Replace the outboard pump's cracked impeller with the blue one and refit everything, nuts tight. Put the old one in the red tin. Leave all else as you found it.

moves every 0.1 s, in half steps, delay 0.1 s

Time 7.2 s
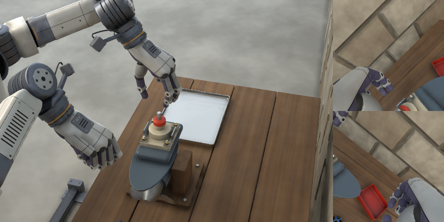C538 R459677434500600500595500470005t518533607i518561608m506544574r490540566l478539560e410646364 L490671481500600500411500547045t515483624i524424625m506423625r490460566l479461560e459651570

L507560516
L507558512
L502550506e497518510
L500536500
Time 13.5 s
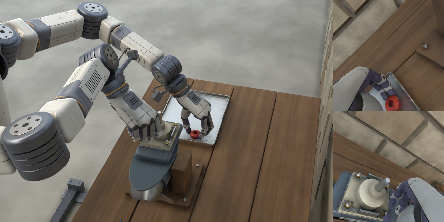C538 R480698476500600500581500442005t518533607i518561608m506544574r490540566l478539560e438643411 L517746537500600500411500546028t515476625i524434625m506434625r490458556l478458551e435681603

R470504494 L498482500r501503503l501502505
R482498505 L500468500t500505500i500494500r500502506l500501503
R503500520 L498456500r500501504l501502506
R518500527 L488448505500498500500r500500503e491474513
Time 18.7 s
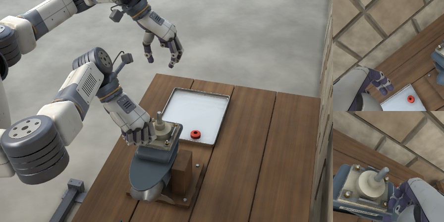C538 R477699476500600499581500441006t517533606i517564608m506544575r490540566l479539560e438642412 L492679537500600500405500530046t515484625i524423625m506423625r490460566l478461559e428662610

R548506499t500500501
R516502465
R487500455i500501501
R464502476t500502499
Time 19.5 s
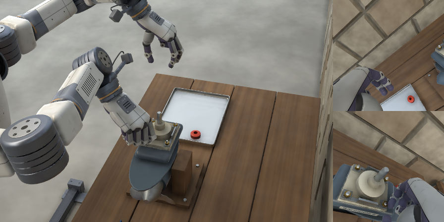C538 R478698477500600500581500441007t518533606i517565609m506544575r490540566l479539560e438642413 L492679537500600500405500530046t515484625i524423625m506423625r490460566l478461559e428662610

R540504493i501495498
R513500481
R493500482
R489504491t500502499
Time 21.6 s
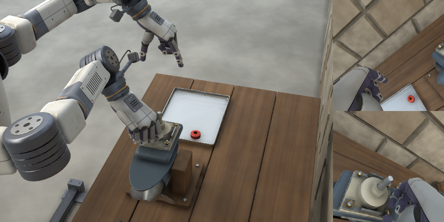C538 R480699476500600500581500442005t517533606i518562607m506544575r490540566l479539560e438642411 L492679538500600500405500530070t515511623i516395624m506456577r490460566l478461559e428662610

Lm500500497
hold
R494500498 Lt500492502i499514502
R475500494 Lt500488501i499519496
R470500498 Lt500487501i500517494
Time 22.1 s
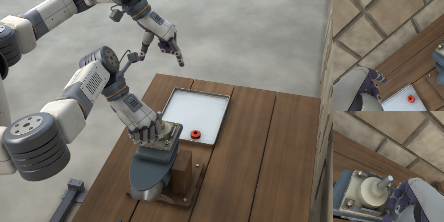C538 R479699476500600500581500442005t517533606i518562607m506544575r490540566l479539560e438642410 L492679538500600500405500530064t515509624i515402625m506456574r490460566l478461559e428662610

R498500522 Lt500490498i501515483
R527500534 Lt500490493i502511487
R541502515i500497499 Lt500488486i501510491
R535502485i501494499 Lt500489485i501509498
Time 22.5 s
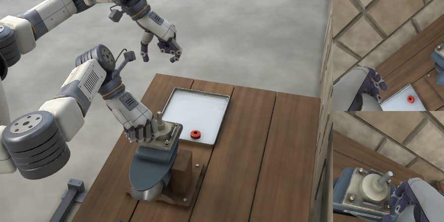C538 R480699479500600500581500441006t517533606i518564608m506544575r490540566l479539560e439642414 L492679537500600500405500530038t515493621i516424609m506456574r490460566l478461559e428662610

R507500459i500498500 Lt501489488i501512499
R483500455 Lt501489494i501511500
R463502485i500501500 Lt502490498i501505500
R467502518t498503499 Lt501490499i500504500
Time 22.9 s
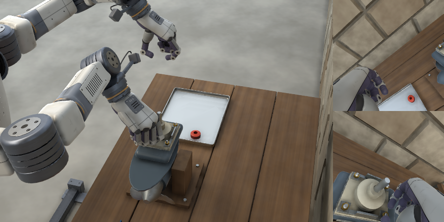C538 R480699473500600500581500442005t518532607i518560608m506544575r490540566l478539560e437642408 L492679538500600500405500530018t516479607i518436608m506457574r490460566l478461559e428662610

R497500542t500501500 Lt501493500i500502500
R527500542 Lt500494500i500501500
R543502517t500499500 Lt500498498i501507497m500500499r500499499l501500499
R537506487 Lt500499500i500501500m500500501r500499500l501500500
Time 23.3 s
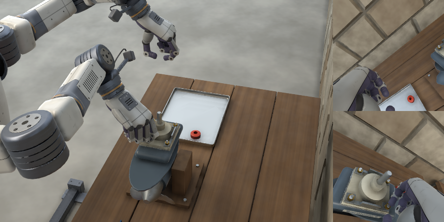C538 R480698479500600500581500441006t518533606i518564609m506544575r490540566l479539560e439642414 L492679537500600500405500530008t517469607i518438608m506457574r490460566l478461559e428662610

R505500460 Lt500499500i500501500m500500501
R483500455t501502499 Lt501492497i501506497m500500499r500500499l500500499
R465502484 Lt500499500i500499500m500499500r500500501l500500501
R469502518t499502499
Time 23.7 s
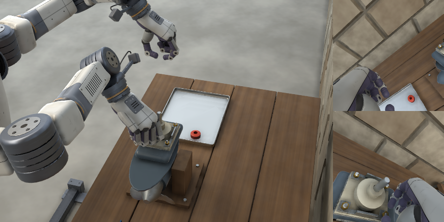C538 R480699473500600500581500442006t518532607i518561607m506544575r490540566l479539560e437642408 L492679538500600500405500530000t518465605i519443606m506457574r490460565l479461559e428662610

R495498544 Lt500503502m500500501r500500501
R525498542
R543500515
R537504483i501494498
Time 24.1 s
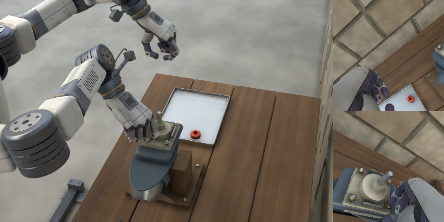C538 R480698479500600500581500441006t517533606i518564609m506544575r490540566l479539560e439642414 L492679537500600500405500530005t518467606i518439607m506456574r490460566l479461560e428662610

R507500459
R483502457t501502499
R463502485i500501501
R467500518t500503499
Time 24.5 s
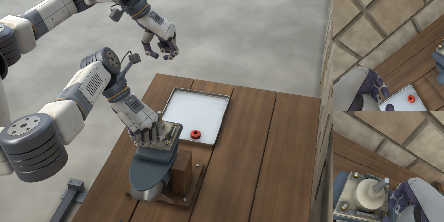C538 R481699473500600500581500442006t518530607i518560607m506544575r490540566l479539560e437642408 L492679538500600500405500530005t518467606i518439607m506457574r490460566l479461560e428662610

R495498544t500501500
R525500542
R545502517i500499499
R540508493t500499500i501495498
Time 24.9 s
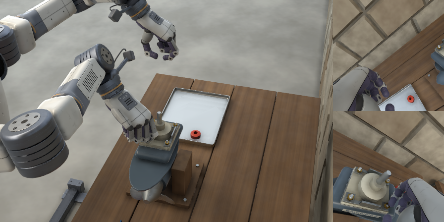C538 R480698479500600501581500441006t518533606i518564609m506544575r490540566l479539560e439642414 L492679537500600501405500530005t518467606i518439607m506457574r490460566l479461560e428662610

R505502482i500498499
R487500485t501502499
R487502493
Ri500501500
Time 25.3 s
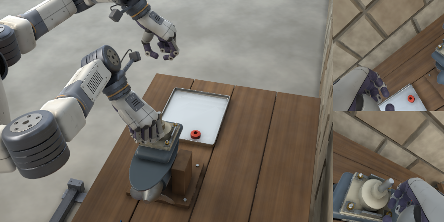C538 R481699476500600500581500442005t517532607i518561607m506544575r490540566l479539560e438642411 L492679538500600500405500530005t518467606i518439607m506457574r490460566l479461560e428662610

hold
hold
hold
hold
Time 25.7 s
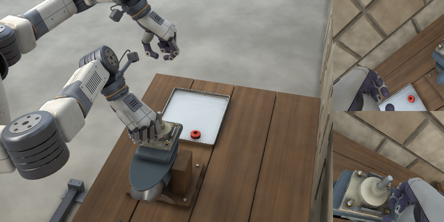C538 R480699476500600500581500442005t518533607i518561608m506544575r490540566l479539560e438642411 L492679538500600500405500530005t518467606i518439607m506457574r490460566l479461560e428662610

hold
R498500500500506500500
R498498500500514500500
R500498502500518500500e501492520
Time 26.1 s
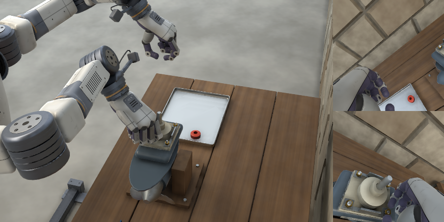C538 R480699476500600500579500439005t518533607i518561608m506544575r490540566l479539560e438642412 L492679538500600500405500530005t518467606i518439607m506457574r490460566l479461560e428662610

R502498502500520500500e498480524
R500498500500520500500
R498500500500516500500
R500500500500508500500
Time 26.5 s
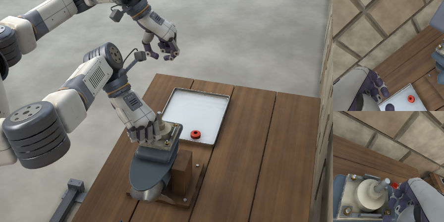C538 R480698476500600500570500428005t518533607i518561608m506544575r490540566l479539560e438639416 L492679538500600500405500530005t518467606i518439607m506457574r490460566l479461560e428663610

hold
hold
hold
Rt500505500i500495501
hold
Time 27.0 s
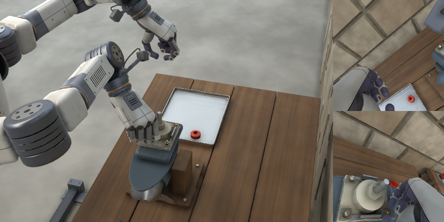C538 R480698476500600500568500427004t518533607i518561608m506544575r490540566l479539560e438639416 L492679538500600500405500530005t518467606i518439607m506457574r490460566l479461560e428663610

Ri501495500
Rt500500499i501497500
Ri501496498m500500499r500500499l500500499
Rt501504497i501493496m500500497r500500497l501500497
Rt501507496i501491494
Ri501492495m500500497r500500497l501501497
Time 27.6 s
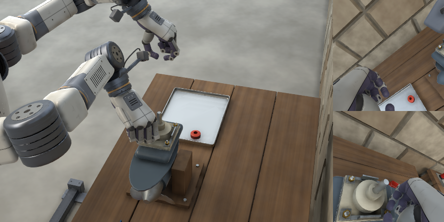C538 R480698476500600500568500427000t517536606i519556608m507544573r490540564l479539558e438639416 L492679538500600500405500530005t518467606i518439607m506457574r490460566l479461560e428663610

Rt501508496i502490495m500500497r500500497l501501497
Rm500500497
Rm500500497r500500497l500500498
Rm500500497r500500497l500500498
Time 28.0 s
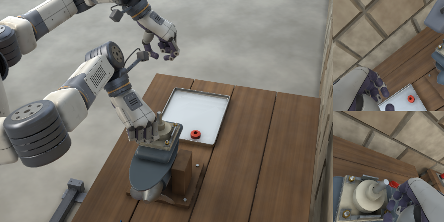C538 R480698476500600500568500427000t518536606i519556609m507544569r490540561l479540555e438639416 L492679538500600500405500530005t518467606i518439607m506457574r490460566l479461560e428663610

hold
Rm500500497r500501497l500501498
R498498500
Rm500500497
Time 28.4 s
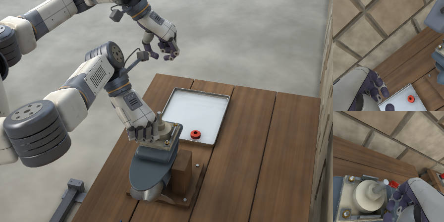C538 R480698476500600500568500427000t518536606i519556609m507544566r490540558l479540552e438639416 L492679538500600500405500530005t518467606i518439607m506457574r490460566l479461560e428663610

R500496500
Rm500501498r499501499l500501499
R498494502500498500500
R498494502500496500500
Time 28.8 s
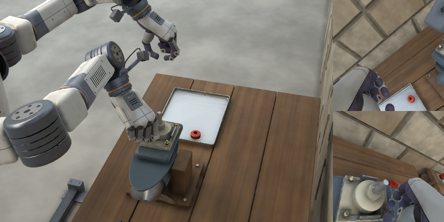C538 R480698476500600500568500427000t518536606i519556609m507544563r490541557l478541551e438639416 L492679538500600500405500530005t518467606i518439607m506457574r490460566l479461560e428663610

R500494500500494500500i502490493r500502499
R500498500500494500500
R500500500500494500500
R500500500500494500500t501506497i502493495
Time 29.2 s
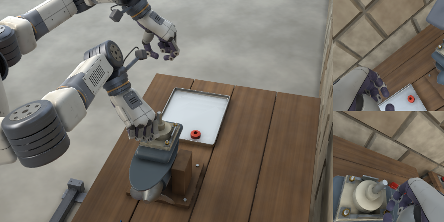C538 R480697476500600500571500430000t518536606i518556609m507545563r490543556l478542551e438638415 L492679538500600500405500530005t518467606i518439607m506457574r490460566l479461560e428663610

R500498500500494500500t500503499i501496497
R500498500500496500500r500500501
Rm500500501l500500501
Rt501504498
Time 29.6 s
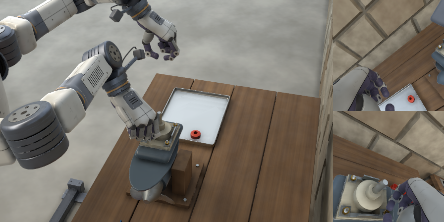C538 R480697476500600500574500433000t518535607i519555608m507545563r490543556l478542551e437638414 L492679538500600500405500530005t518467606i518439607m506457574r490460566l479461560e428663610

hold
hold
R500498502
R500494502
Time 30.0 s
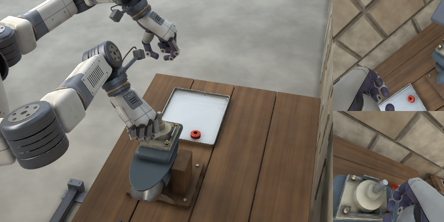C538 R480697476500600500574500433000t518535607i519555608m507545564r490543557l478542552e437638414 L492679538500600500405500530005t518467606i518439607m506457574r490460566l479461560e428663610

R500490500
R498488500t500505497
R500486500
R500486498500498500500
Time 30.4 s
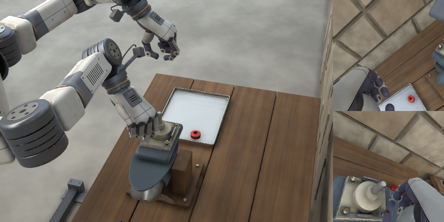C538 R480695476500600500574500432000t518535607i519555608m507545564r490543557l478542552e437637414 L492679538500600500405500530005t518467606i518439607m506457574r490460566l479461560e428663610

R495490484500490500500
R490496469500482498500
R487500453500474498500
R484508445500468500500
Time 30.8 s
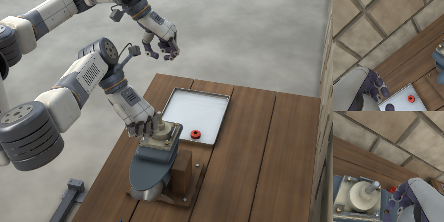C538 R479693472500600500580500440000t518535607i519556608m507545564r490543557l478542552e434636405 L492679538500600500405500530005t518467606i518439607m506457574r490460566l479461560e428663610

R486522449500466502500
R491536459500466500500
R496540468500470500500t501506497i501495498m500500499r500500499l501500499
R498536478500478500500
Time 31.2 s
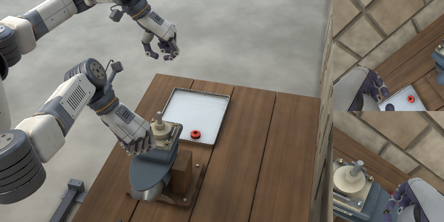C538 R476699461500600500593500462000t518535607i519556608m507545564r490543557l478542552e429640390 L492679538500600500405500530005t518467606i518439607m506457574r490460566l479461560e428663610

R501530490500488500500
R500528498
R500522500
R500516502
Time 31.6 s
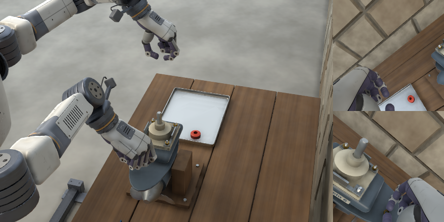C538 R476705459500600500595500470000t518536606i519556608m507545563r490543556l478542551e429643387 L492679538500600500405500530005t518467606i518439607m506457574r490460566l479461560e428663610

R500510500
R500506500
hold
hold
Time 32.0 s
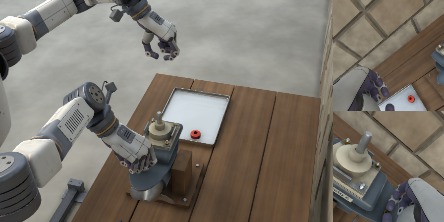C538 R476707459500600500595500469000t518536606i519556608m507545563r490543556l478542551e430644388 L492679538500600500405500530005t518467606i518439607m506457574r490460566l479461560e428663610

hold
Rt500503499i500497499
Rt501500500i500499500
Rt500498500i500502500
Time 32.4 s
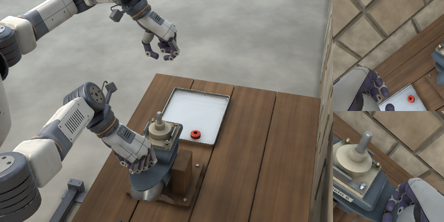C538 R476707459500600500595500469000t518536607i519556609m507545563r490543556l478542551e430644388 L492679538500600500405500530005t518467606i518439607m506457574r490460566l479461560e428663610

Rt500495500i500505500
Rt500496500i500506500m500500501r500500501l500500501
Rt499499500i499504500m500499505r500498504l500498504
Ri499502499m500499506r500499503l500499503
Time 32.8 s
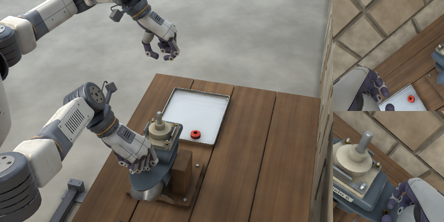C538 R476707459500600500595500469006t518532606i519561609m507545564r490542557l478541552e430644388 L492679538500600500405500530005t518467606i518439607m506457574r490460566l479461560e428663610

Rm500500506r500498506l501498505
Rm500500506l500500503 L501502490500502500500
Rm500500505r500500504l500500503 L504506472500504500500
R500496498m500499504r500500502l500500502 L509512451500508500500
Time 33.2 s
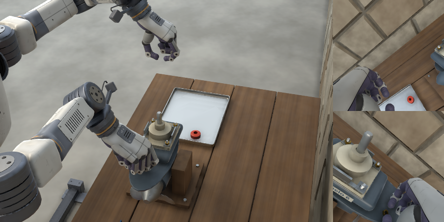C538 R476707459500600500595500469005t518533606i518562608m507544572r490541563l478540557e430644388 L492680535500600500405500532005t518467606i518439607m506457574r490460566l479461560e430663609

R500490498r500500502 L513518431500512500500e542498469
R500476500r500500502l500500501 L516520417500514500500e551496458
R500460500r500500502l500500501 L516520413500516500500
R497450492 L516522409500516500500
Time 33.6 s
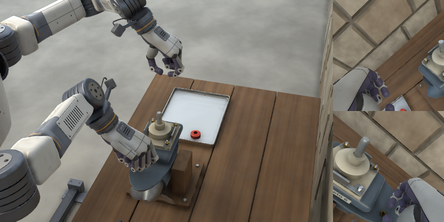C538 R476702459500600500595500470005t517533606i518562608m507543574r490541565l478540558e429642387 L496684518500600500409500541005t518467606i518439607m506457574r490460566l479461560e441662600

R492446476 L515522407500516500500
R481444457 L514522409500516500500
R466440444l501499501 L514520413498516498500
R454442439 L513518425498514498500
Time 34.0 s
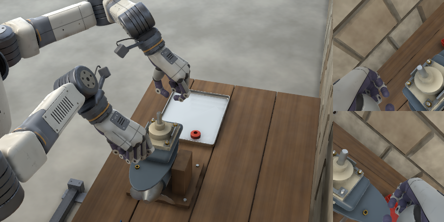C538 R472690451500600500595500469005t517533606i518562608m507543574r490541566l478539559e421636379 L500688498500600500415500552005t518467606i518439607m506457574r490460566l479461560e452664587

R446448440 L508514443500510500500
R450458447 L506514466500506500500
R459470457 L503520486e506504494
R472482474 L502520498e498502504
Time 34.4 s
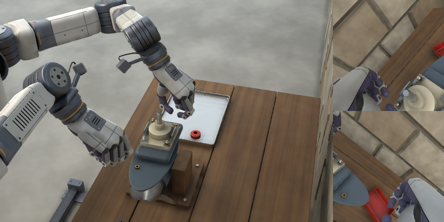C538 R462680439501600500595500469005t517533606i518562608m507543574r490541566l479539560e409634368 L501692490500600500418500557005t518467606i518439607m506457574r490460566l479461560e456666580

R489492491 L500510502
hold
hold
R500500500
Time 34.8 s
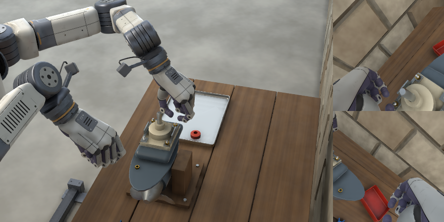C538 R461679438500600500595500469005t517533606i518562608m507543574r490541566l479539560e407634367 L501693490500600500418500557005t518467606i518439607m506457574r490460566l479461560e456666581

hold
hold
L500514502
L500528502
L500528500
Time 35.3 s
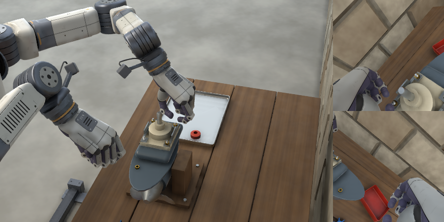C538 R460679438500600500595500469005t517533606i518562608m507543574r490541566l479539560e407634367 L501696490500600500418500557005t518467606i518439607m506457574r490460566l479461560e456667581

L498520498
L484510497
L472502496
L484498507
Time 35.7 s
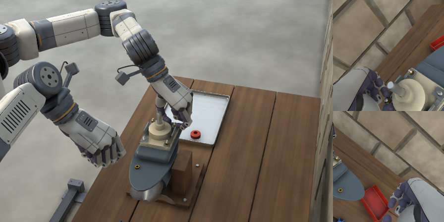C538 R460679438500600500595500469005t517533606i518562608m507543574r490541566l479539560e407634367 L498699489500600500418500557006t518467606i518437608m506457574r490460566l479461560e455668582

L505500520
L518500529
L527500534i499503499
L542502523i499503499
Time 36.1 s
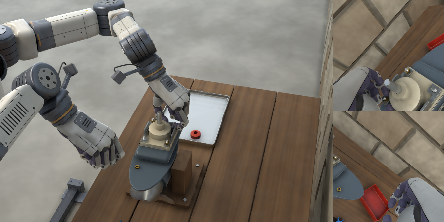C538 R460679436500600500595500469005t517533606i518562608m507543574r490541566l479539560e407634367 L498699490500600500419500559006t518467606i519437608m506457574r490460566l479461560e454669583

L555502510
L525502488
L494498472i500500501
L477496466
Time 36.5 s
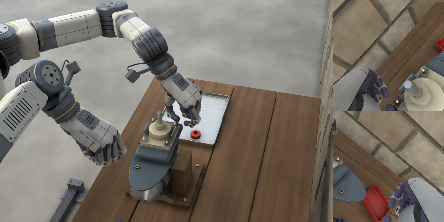C538 R461679438500600500595500470005t517533606i518562608m507543574r490541566l479539560e408634367 L504699490500600500417500556005t516468606i518439608m506457574r490460566l479461560e456669580

L476498472
L463500489e498492504
L454500503i500500499
L475498516t509500499
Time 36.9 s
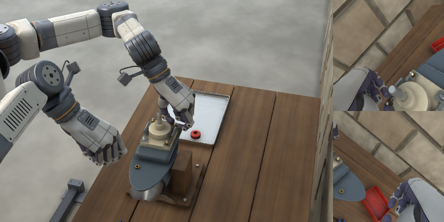C538 R461679438500600500595500469005t517533606i518562608m507543574r490541566l479539560e407634367 L499699489500600500417500556008t516468607i517434610m506457574r490460566l479461560e456668581

L500500524t502500500
L512502531t501500500i502509496
L518500529i502510496
L527500506t499500500i502510496
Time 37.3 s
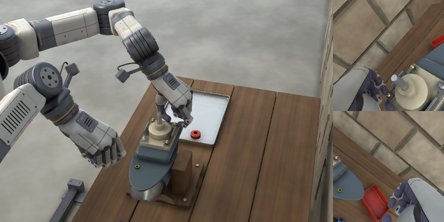C538 R461679438500600500595500469005t517533606i518562608m507543574r490541566l479539560e407634367 L501699494500600500418500557007t519468606i518435609m506457574r490460566l479461560e453668584

L531500484i501509496
L516500471i500501500
L496500472i499497501
L482498473i499496502
